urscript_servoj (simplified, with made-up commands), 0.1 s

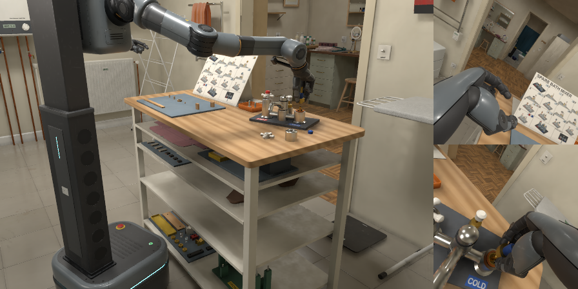R joints 11 65 -4 64 77 -52 -20, 537 -661 964, -2 1 -100, 100 -5 -2, 22, tips 17 26 124, 25 65 124, 6 65 125, -14 42 56. L joints 0 71 -2 96 131 -37 12, 587 357 1109, 19 -91 -38, -98 -21 0, 19, tips 17 -22 124, 26 -71 125, 6 -44 75, -13 -40 67. Torso joints 780. Base. Camera -808 -1314 1288, 73 60 -34, 63 -78 -1
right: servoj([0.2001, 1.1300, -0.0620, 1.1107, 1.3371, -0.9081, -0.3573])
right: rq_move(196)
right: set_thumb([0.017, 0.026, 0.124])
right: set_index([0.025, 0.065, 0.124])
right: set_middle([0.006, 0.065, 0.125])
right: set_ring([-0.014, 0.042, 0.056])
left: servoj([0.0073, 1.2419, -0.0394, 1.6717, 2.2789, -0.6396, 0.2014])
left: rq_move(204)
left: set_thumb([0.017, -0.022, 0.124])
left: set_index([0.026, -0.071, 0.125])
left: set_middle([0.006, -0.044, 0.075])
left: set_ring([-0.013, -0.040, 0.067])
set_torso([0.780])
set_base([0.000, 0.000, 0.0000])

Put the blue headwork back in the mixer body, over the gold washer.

right: servoj([0.1983, 1.1268, -0.0624, 1.1098, 1.3352, -0.9034, -0.3578])
right: rq_move(236)
right: set_thumb([0.018, 0.039, 0.121])
right: set_index([0.025, 0.060, 0.123])
right: set_middle([0.006, 0.057, 0.122])
right: set_ring([-0.013, 0.042, 0.056])
left: set_thumb([0.017, -0.021, 0.123])
left: set_index([0.026, -0.072, 0.125])
left: set_ring([-0.013, -0.040, 0.066])
set_base([0.000, 0.000, 0.0002])
